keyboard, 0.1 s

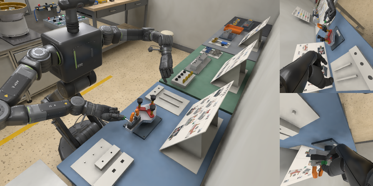R -38 657 613, 95 -23 -22, 31 85 43, 2, tips 15 35 124, 16 60 125, 7 45 62, -10 42 56, -22 42 51. L 209 608 903, 39 91 -15, 36 0 93, 29, tips 15 -16 125, 15 -77 125, 7 -43 74, -10 -40 66, -22 -39 59. Base. Camera 1613, 5 63 78, 100 -7 0

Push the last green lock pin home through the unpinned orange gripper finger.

R> d1 s1 x2
